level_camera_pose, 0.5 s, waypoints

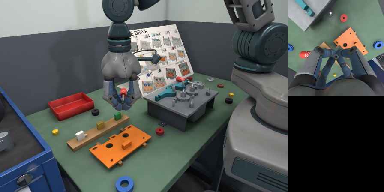R -67 260 465, -2 100 1, -64 -1 -77, 11, tips 0 -14 157, 15 0 156, 0 16 157, -15 0 157. Base. Camera 364, -1 45 89, 100 1 0
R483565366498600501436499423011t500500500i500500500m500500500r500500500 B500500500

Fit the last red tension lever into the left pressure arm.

R514561373498600502488502401000t500518489i474500483m500473483r528500482 B501500500
